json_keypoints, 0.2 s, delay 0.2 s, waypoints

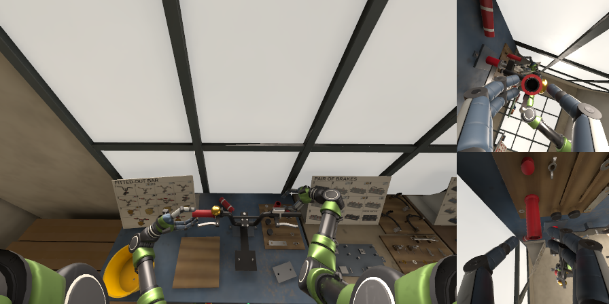R 539 -317 908, 1 71 -71, -100 1 0, 45, tips 0 -32 145, 12 31 146, -12 31 147. L 413 161 1019, 39 -91 -12, 26 -2 97, 44, tips 0 31 146, 12 -30 146, -12 -30 146. Base. Camera 115 -1 1703, 72 1 -69, 1 -100 0
{"right": {"points": [538.0, -402.1, 993.0, 571.6, -317.6, 908.2, 506.3, -317.0, 908.0], "thumb": [0.0, -31.7, 145.3], "index": [11.5, 30.8, 146.3], "middle": [-11.5, 30.6, 146.8]}, "left": {"points": [366.6, 271.0, 1033.6, 421.6, 161.0, 1050.1, 405.1, 162.0, 988.4], "thumb": [0.0, 31.3, 145.6], "index": [11.5, -29.7, 146.1], "middle": [-11.5, -29.6, 146.3]}, "base": [0.0, 0.0, 0.000]}

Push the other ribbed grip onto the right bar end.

{"right": {"points": [535.6, -369.9, 963.8, 569.6, -285.5, 879.0, 503.7, -284.9, 878.8], "thumb": [0.0, -32.5, 145.6], "index": [11.5, 31.8, 146.0], "middle": [-11.5, 30.8, 146.8]}, "left": {"points": [352.4, 305.1, 1037.4, 407.4, 195.0, 1053.9, 390.9, 196.0, 992.2], "thumb": [0.0, 31.2, 145.7], "index": [11.5, -29.8, 146.1], "middle": [-11.5, -28.9, 146.2]}, "base": [0.0, -0.1, 0.000]}
